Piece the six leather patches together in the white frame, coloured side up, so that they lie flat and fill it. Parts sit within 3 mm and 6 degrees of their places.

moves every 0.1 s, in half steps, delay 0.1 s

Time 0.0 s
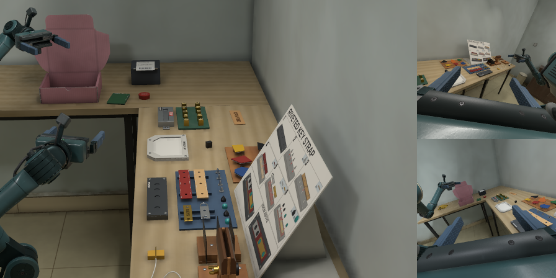C525 R422658602514507599599502486110e355695527 L378644732574507433433497426110e292686730

hold
R500506500 L500506500
R500520500e500518500 L500520500e500518500
R500536500e500536500 L500536500e500536500
R500546500e500546500 L500546500e500546500
R500546500e499544501 L500546500e500544500
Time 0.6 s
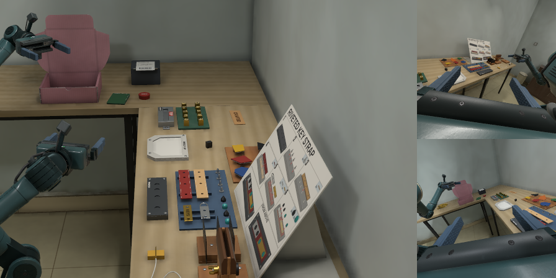C525 R422663602514507599599502486110e354699528 L378650732574507433433496426110e292690729

R500542500e501544499 L500542500e501544501
R500526500e506532497 L500526500e501532504
hold
hold
hold
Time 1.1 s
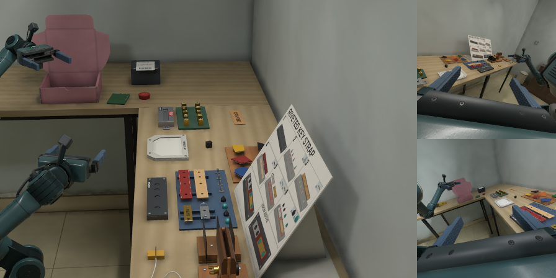C525 R422670602514507599599502486110e355708527 L378656732574507433433497426110e292698730

hold
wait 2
R501502504497498500500
R503506511493496501500
R504510518487492501500
R507516524480490503500e545484489
